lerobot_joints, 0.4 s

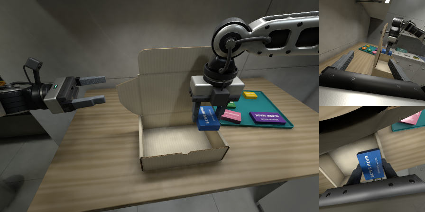R joints 117 43 -110 114 -72 82 -110, 392 -159 1005, 0 -1 -100, -6 -100 1, 54. L joints 93 66 -109 101 15 45 -113, 469 140 1066, 21 -98 0, -98 -21 0, 100. Torso joints 396. Base. Head -4 40. Camera 125 -6 1279, 76 -5 -64, -7 -100 0
{"right_j1.pos": 117.4, "right_j2.pos": 42.9, "right_j3.pos": -110.1, "right_j4.pos": 113.8, "right_j5.pos": -72.2, "right_j6.pos": 82.0, "right_j7.pos": -110.5, "right_grip.pos": 49, "left_j1.pos": 92.6, "left_j2.pos": 66.1, "left_j3.pos": -108.8, "left_j4.pos": 101.4, "left_j5.pos": 14.8, "left_j6.pos": 44.8, "left_j7.pos": -113.5, "left_grip.pos": 91, "t1.pos": 395.9, "forward.pos": 0.0, "left.pos": 0.0, "turn_left.pos": 0.0, "pan.pos": -4.1, "tilt.pos": 40.0}

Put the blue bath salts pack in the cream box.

{"right_j1.pos": 115.8, "right_j2.pos": 37.2, "right_j3.pos": -108.2, "right_j4.pos": 111.1, "right_j5.pos": -71.6, "right_j6.pos": 81.1, "right_j7.pos": -114.9, "right_grip.pos": 47, "left_j1.pos": 92.6, "left_j2.pos": 66.1, "left_j3.pos": -108.8, "left_j4.pos": 101.4, "left_j5.pos": 14.8, "left_j6.pos": 44.9, "left_j7.pos": -113.4, "left_grip.pos": 91, "t1.pos": 395.9, "forward.pos": -0.1, "left.pos": 0.0, "turn_left.pos": 0.0, "pan.pos": -3.9, "tilt.pos": 39.9}
